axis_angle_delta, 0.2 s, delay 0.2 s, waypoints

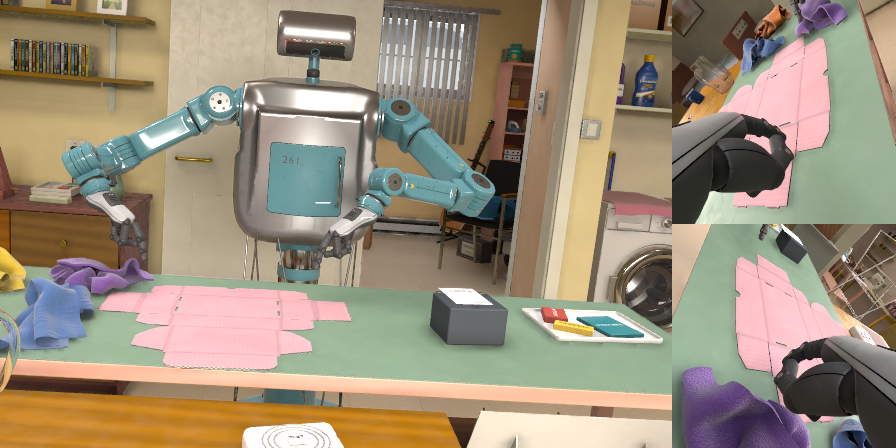R 454 -409 74, 0 0 -100, 56 83 0, 0, tips 32 78 94, 29 110 121, 6 40 64. L 432 90 74, 0 0 -100, -60 80 0, 0, tips 32 -78 94, 29 -110 122, 5 -40 64. Base. Camera 2008 -30 460, -98 6 -18, 5 100 8

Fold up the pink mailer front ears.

right position: 0.1 0.1 -5.7; rotation: -0.84 -0.54 -0.09 0.2; thumb: 0.0 0.0 0.0; index: 0.0 0.0 0.0; middle: 0.0 0.0 0.0
left position: 0.0 0.1 -5.8; rotation: -0.26 -0.95 0.14 0.1; thumb: 0.1 0.0 0.0; index: 0.0 0.0 0.0; middle: 0.0 0.0 0.1
base: 0.0 0.0 0.0
